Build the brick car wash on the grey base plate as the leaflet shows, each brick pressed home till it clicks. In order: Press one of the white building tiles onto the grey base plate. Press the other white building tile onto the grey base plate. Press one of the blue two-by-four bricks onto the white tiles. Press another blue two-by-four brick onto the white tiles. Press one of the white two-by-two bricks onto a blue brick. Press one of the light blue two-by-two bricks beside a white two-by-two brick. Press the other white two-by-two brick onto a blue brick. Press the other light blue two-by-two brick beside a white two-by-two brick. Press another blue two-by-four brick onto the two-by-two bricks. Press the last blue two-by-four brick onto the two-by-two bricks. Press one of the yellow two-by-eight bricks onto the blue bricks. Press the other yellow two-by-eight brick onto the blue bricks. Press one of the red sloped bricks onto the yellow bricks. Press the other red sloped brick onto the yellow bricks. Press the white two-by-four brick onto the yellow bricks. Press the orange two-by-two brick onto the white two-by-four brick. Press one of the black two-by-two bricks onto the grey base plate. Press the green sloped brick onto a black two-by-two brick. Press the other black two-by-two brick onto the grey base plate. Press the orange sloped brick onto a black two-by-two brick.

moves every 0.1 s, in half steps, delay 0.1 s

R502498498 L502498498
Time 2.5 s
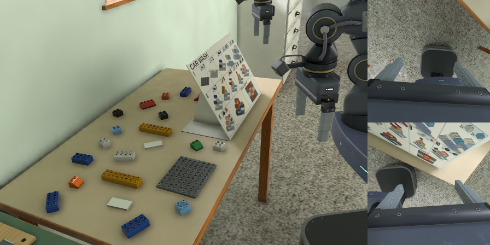C530 R571599572500600500490500599110e643534543 L568606414500600500490500599110e642534390

R502494498 L502494498
R502480498e500482500 L502482500e500482500
R502464500e500464500 L502464500e500464500
R502450500e500454500 L502450500e500454500
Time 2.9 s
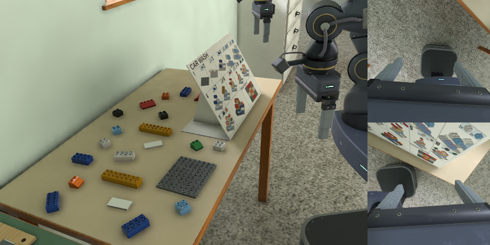C530 R571595572500600500490500600110e643530543 L568602414500600500490500600110e642530390

R502448498e500456500 L502448498e500456500
R502450498e500458500 L502450498e500458500
R502454498e500458500 L502456498e500458500
R502454498e500458500 L502456500e500458500
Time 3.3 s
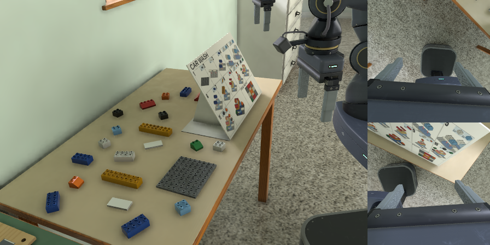C530 R571584572500600500490500600110e644521543 L569591414500600500490500600110e642521390

R500458498e500458500 L502460500e500458500
R500468500e498458502 L502466498e498458500
R502482500e498468502 L502480498e498468500
hold
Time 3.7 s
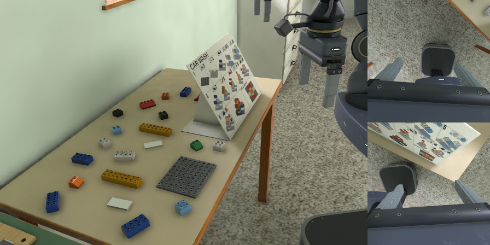C530 R571578572500600500490500600110e643513543 L569584414500600500490500600110e642513389

R502498498
hold
hold
hold
B503501499
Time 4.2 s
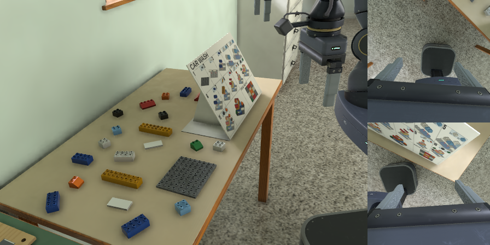C530 R571578572500600500490500599110e643513543 L569585414500600500490500599110e642513389

B511502495
B522504490
B532506486
B542508482
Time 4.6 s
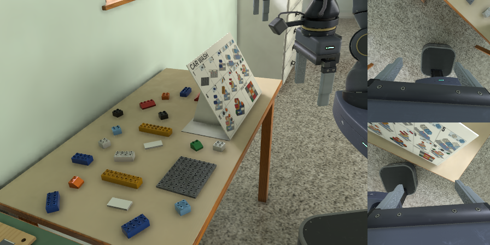C530 R568578572500600500492500600110e637513541 L562584415500600500492500600110e632513388

B550509478
B556510475
B563511472
B567512470
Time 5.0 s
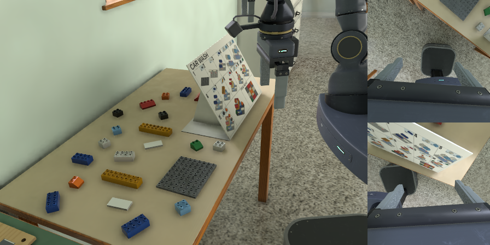C530 R554578573500600500499500600110e620513537 L538584416500600500499500600110e604513384

B569512469
B568512469
B569512469
B566512471
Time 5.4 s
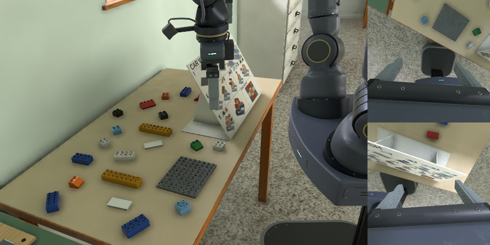C530 R535578575500600500508500600110e599513534 L506584420500600500508500600110e568513383

B560511474
B555510476
B547508479
B538507483
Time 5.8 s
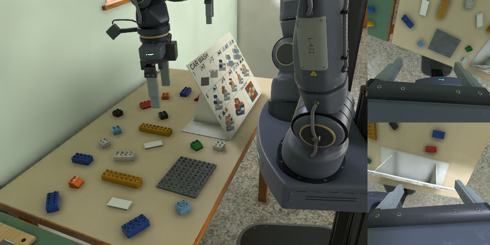C530 R519578578500600500515500599110e581513532 L478585426500600500515500599110e540513384

B528505487
B518504492
B508502497
hold
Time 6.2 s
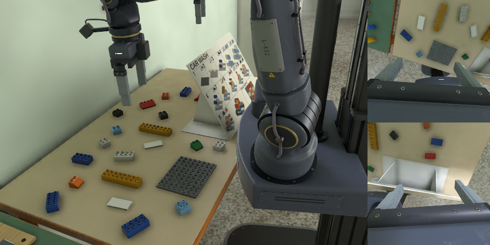C530 R513578580500600500518500598110e575513532 L466585429500600500518500598110e530513385

hold
hold
hold
hold
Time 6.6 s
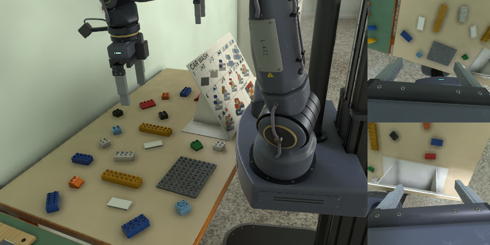C530 R513578580500600500518500598110e574513532 L467585429500600500518500598110e530513385

hold
hold
R492498480500498500500 L495516495500502500500
R479500459500494500500 L485538491500504500500
R464512434500490500500 L476568487500506500500
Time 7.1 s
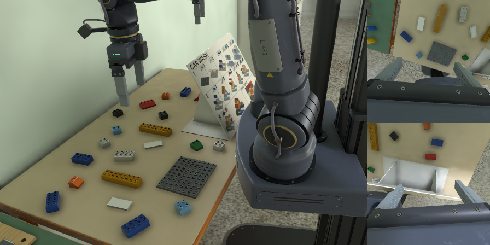C530 R511578577500600500517500598110e575513532 L466587429500600500519500598110e528513386

R454526414500488500460 L470590484500506500460
R446540400500486500460 L467606483500506500460
R443548393500484500460 L465614483502508502460
R443554393500484502500 L467618483502508502500
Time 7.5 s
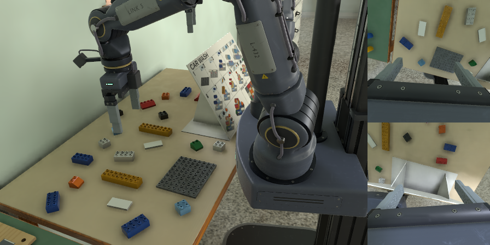C530 R501584560501600500508500600110e572513533 L459607426501600500524500597110e517516389

R445558396500486502500 L467618483500508502500
R446560400500486502460 L467616483500508502460
R446562402500486502464 L468616486500508502468
R446566400498486502500 L470610486502506502500
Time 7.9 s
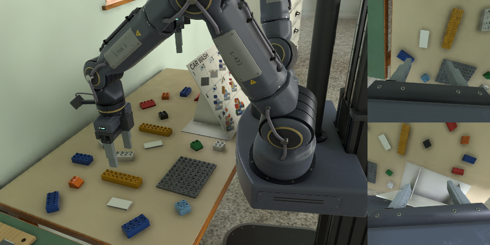C530 R489597538500600501497499600070e562515536 L452632423500600500530500596059e502525393

R448570402498486500500 L474600487502506502500
R449576405500486500500 L481580490
R450578409500486502500 L489556494500502500500
R454582412500486502500 L494534497
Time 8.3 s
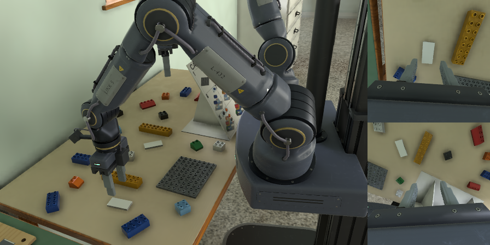C530 R477613518501600500487500599049e542520537 L447651421500600500533500594048e491534396

R455586416500488502500 L498518498
R458594423500490502500e396552480 L502508500
R462598434500490502500
R468604443498492502500
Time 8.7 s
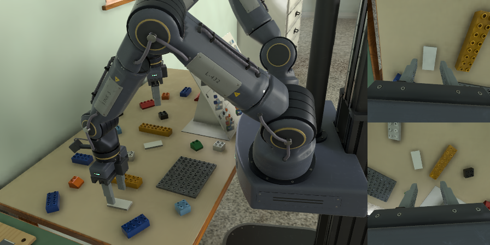C530 R468632501500600501479499598049e521530533 L446655421500600500533500594048e489536396

R476600457500494502500
R486578477
R494560491500498500500
R498538500
